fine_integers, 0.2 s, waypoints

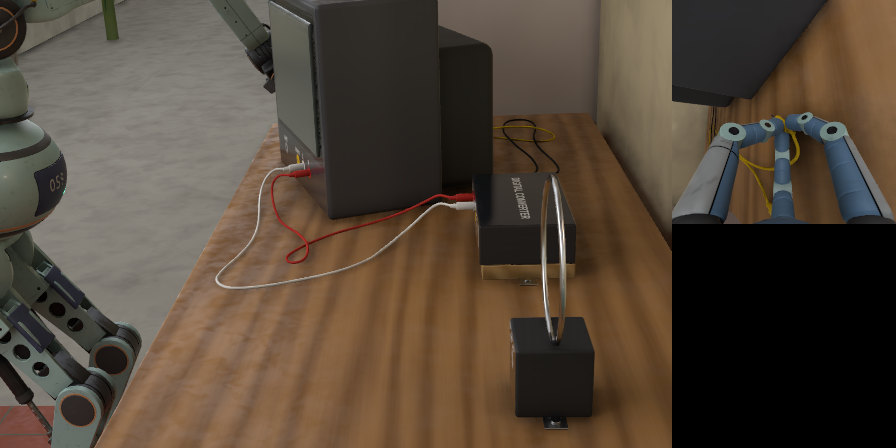R 541 250 20, 53 -64 -56, -35 44 -83, 6, tips 0 -9 144, 12 4 146, -11 3 146. Base. Camera 765 -1733 569, -10 93 -35, 99 8 -6
54103,25048,2042,-8433,23769,-12597,573,0,-916,14418,1154,353,14574,-1087,336,14572,0,0,0

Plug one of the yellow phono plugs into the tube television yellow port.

54107,25049,3378,-8435,23772,-12602,0,0,-960,14405,437,305,14325,-460,282,14320,3,-15,0
